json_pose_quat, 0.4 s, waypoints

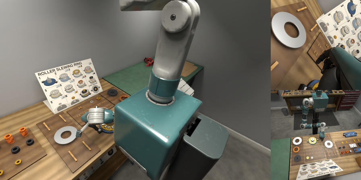R 432 -7 80, 4 -31 -95, 100 10 1, 43, tips 15 8 119, 15 88 124, 6 44 75, -10 40 66, -22 39 59. Base. Camera -78 294 757, 49 -66 -57, -75 -65 11
{"arm": {"position": [0.432, -0.007, 0.080], "rotation": [0.120, 0.664, 0.731, -0.101], "gripper": 0.043, "thumb": [0.015, 0.008, 0.119], "index": [0.015, 0.088, 0.124], "middle": [0.006, 0.044, 0.075], "ring": [-0.010, 0.040, 0.066], "little": [-0.022, 0.039, 0.059]}, "base": [0.000, 0.000, 0.000]}

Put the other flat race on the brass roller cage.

{"arm": {"position": [0.462, 0.081, 0.054], "rotation": [0.033, 0.696, 0.717, -0.022], "gripper": 0.032, "thumb": [0.016, 0.014, 0.109], "index": [0.015, 0.080, 0.110], "ring": [-0.010, 0.040, 0.065], "little": [-0.022, 0.039, 0.060]}}
